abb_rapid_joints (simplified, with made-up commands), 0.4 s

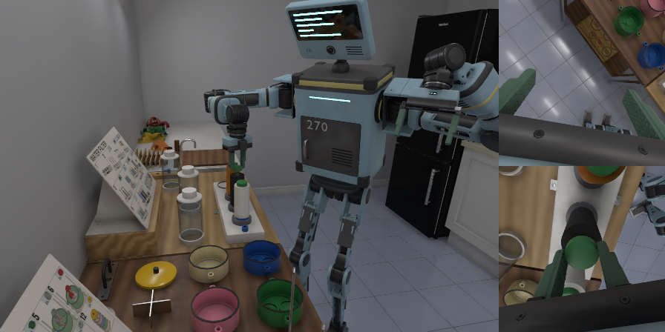R joints 94 53 -87 119 -95 90 -10, 397 -234 228, 1 1 -100, -97 26 0, 39. L joints 79 71 -27 122 -93 110 -138, 395 392 456, 44 -1 -90, 0 -100 1, 110. Torso joints 502. Base. Camera 1313 535 654, -75 -58 -33, -62 79 1
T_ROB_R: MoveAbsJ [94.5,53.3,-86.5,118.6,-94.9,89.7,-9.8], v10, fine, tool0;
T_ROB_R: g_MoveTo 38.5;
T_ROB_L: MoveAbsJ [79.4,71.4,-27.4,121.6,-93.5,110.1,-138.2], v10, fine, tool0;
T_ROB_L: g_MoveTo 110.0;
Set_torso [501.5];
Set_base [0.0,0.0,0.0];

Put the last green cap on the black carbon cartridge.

T_ROB_R: MoveAbsJ [93.5,52.6,-87.2,117.8,-96.1,89.4,-9.8], v30, fine, tool0;
T_ROB_R: g_MoveTo 32.9;
Set_base [0.2,-0.1,0.0];
